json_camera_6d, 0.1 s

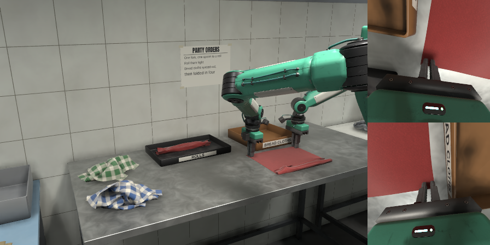R 570 115 1588, 1 95 30, -41 -27 87, 10. L 322 150 1488, 1 95 32, 41 28 -87, 6. Base. Camera 567, -3 -96 -27
{"right": {"position": [0.570, 0.115, 1.588], "rotation": [-0.912, 0.131, -0.388, -0.410, -0.275, 0.870], "gripper": 0.010}, "left": {"position": [0.322, 0.150, 1.488], "rotation": [0.912, -0.138, 0.385, 0.409, 0.284, -0.867], "gripper": 0.006}, "base": [0.000, 0.000, 0.000]}

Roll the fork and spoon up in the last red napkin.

{"right": {"position": [0.571, 0.118, 1.589], "rotation": [-0.912, 0.134, -0.388, -0.411, -0.274, 0.870], "gripper": 0.007}, "left": {"position": [0.321, 0.152, 1.489], "rotation": [0.913, -0.138, 0.385, 0.408, 0.285, -0.867], "gripper": 0.003}, "base": [0.000, 0.000, 0.000]}
